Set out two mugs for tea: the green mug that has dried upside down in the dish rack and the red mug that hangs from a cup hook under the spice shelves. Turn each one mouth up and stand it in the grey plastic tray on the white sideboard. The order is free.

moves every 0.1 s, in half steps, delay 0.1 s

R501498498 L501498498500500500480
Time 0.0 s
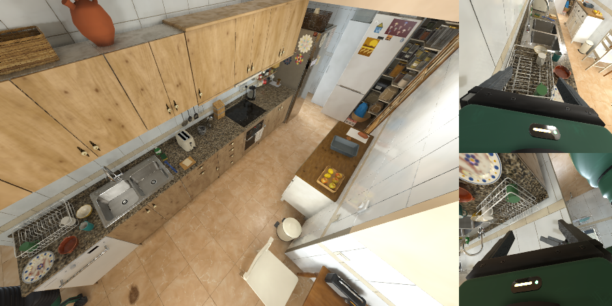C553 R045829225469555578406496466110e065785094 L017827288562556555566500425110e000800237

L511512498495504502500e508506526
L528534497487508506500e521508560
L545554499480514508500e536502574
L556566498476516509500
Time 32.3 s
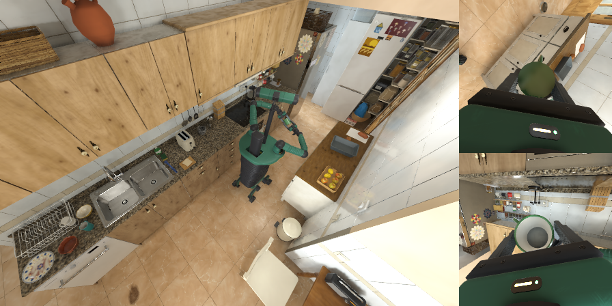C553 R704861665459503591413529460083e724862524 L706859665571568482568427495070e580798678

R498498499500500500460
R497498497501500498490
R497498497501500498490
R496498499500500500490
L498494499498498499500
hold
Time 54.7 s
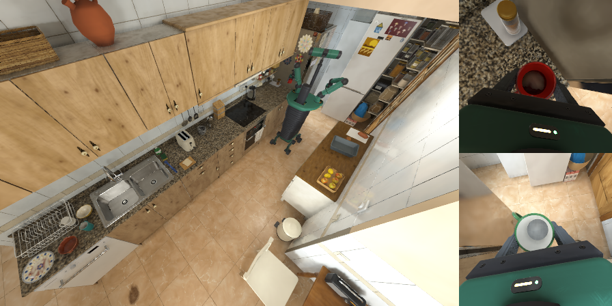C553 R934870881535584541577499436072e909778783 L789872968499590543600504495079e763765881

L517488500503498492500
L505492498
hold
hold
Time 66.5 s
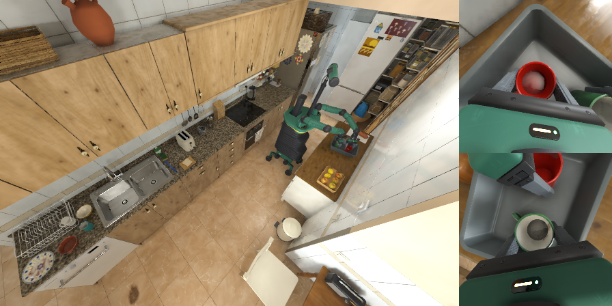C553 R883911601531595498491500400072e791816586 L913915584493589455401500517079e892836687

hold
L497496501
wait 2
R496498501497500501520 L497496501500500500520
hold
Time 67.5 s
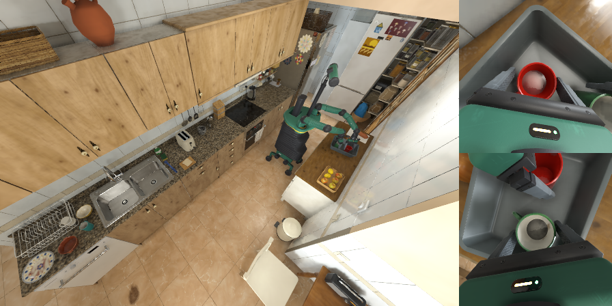C553 R883911601530595497491499400092e792816586 L913915583493589455401500517099e892836686

R486438504e480476497 L497438516
R478430509 L490430524
R464428513 L481426531
R449428520 L470426545
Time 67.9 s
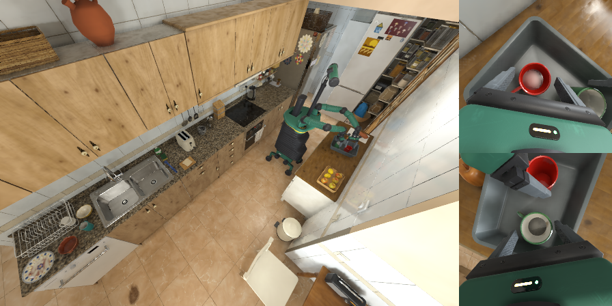C553 R881901601530595496491499400092e788810586 L913904586493589455401501516099e894829691

R441432524 L465430553
R438434525e447460501 L462432555
R443440523e451468502 L464438549
R454452518 L469450540
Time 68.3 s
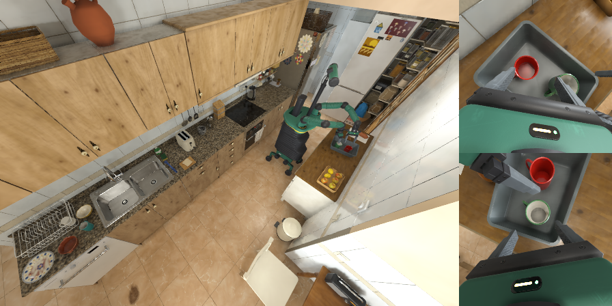C553 R869886606531595496491499400092e776798586 L906889596493589454401501516099e895816703

R464464513 L477462530
R475472510 L484472522
R485482507 L489482513
hold
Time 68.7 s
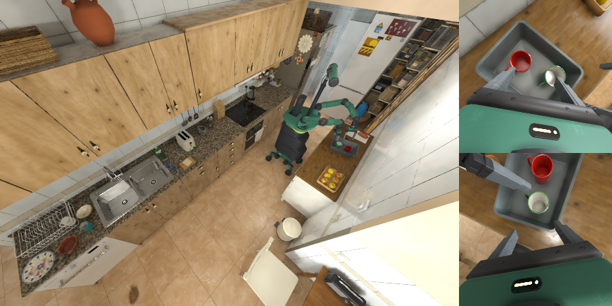C553 R861878609531595496491499400092e768792588 L901881603493589455401501516099e894809711

L496496501
hold
hold
L497496501
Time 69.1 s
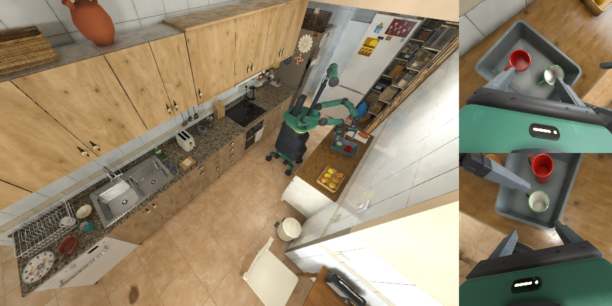C553 R861877609530595497491499400092e768792588 L901880604493589455401500517099e894808712

hold
hold
hold
hold
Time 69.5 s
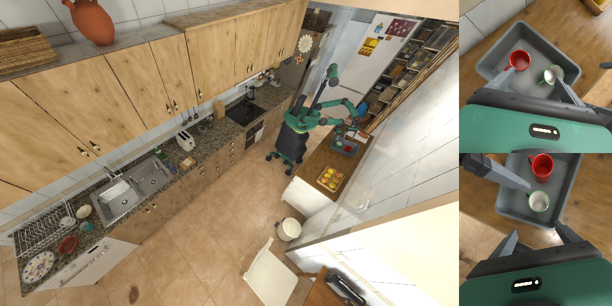C553 R861877609530595497491499400092e768792588 L901880604493589455401500517099e894809712

hold
hold
hold
hold
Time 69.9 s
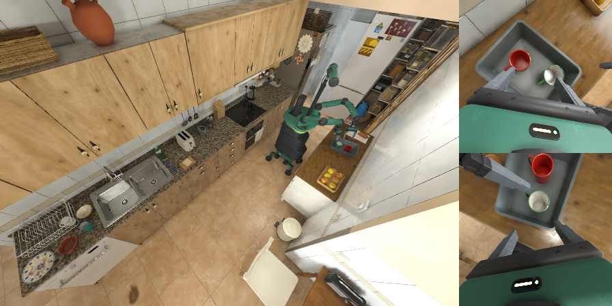C553 R861877609530595497491499400092e768792588 L901880604493589455401500517099e894809712

done
